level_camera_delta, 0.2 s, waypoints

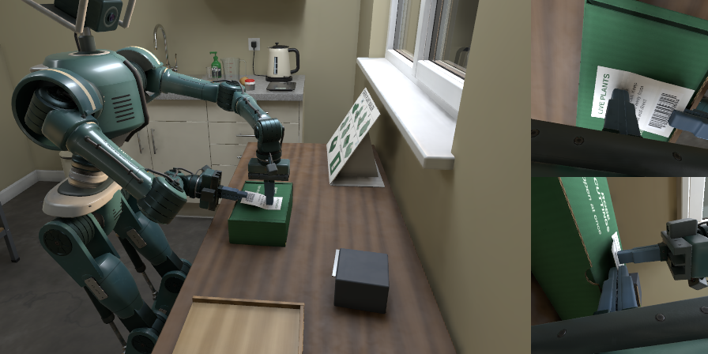R -74 523 1026, 98 17 -13, 17 -99 -2, 0. L 3 529 1011, 0 100 2, -99 0 15, 0. Base. Camera 618, -1 41 91, 100 2 0

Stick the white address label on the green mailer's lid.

R503500500500501501500 L489495501500500500501 B500501500
